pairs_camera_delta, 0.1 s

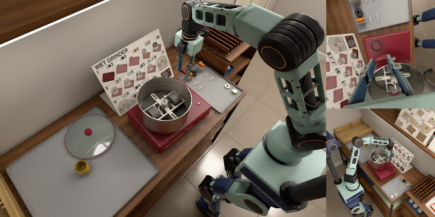R 93 -178 900, -4 54 84, 73 59 -35, 38. Base. Camera 926, 4 -54 -84

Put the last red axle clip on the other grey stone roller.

position x=-13 y=+34 z=-35 rotation rx=-0.7 ry=+2.8 rz=+4.1 grip=-12 | base forward=+0 left=+0 turn_left=+0.0
